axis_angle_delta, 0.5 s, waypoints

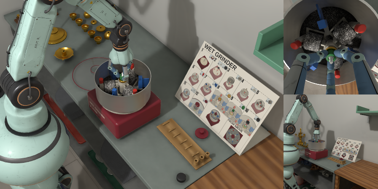R 389 -19 235, 0 -1 -100, 69 -72 1, 18, tips 0 -16 146, 15 9 146, -15 9 146. Base. Camera -258 -1009 1365, 41 55 -73, 80 -60 0

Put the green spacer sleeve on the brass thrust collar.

position: 0.0 0.0 0.0; gripper: 4.1; thumb: 0.0 -1.5 0.0; index: 1.2 0.7 0.0; middle: -1.2 0.7 0.0
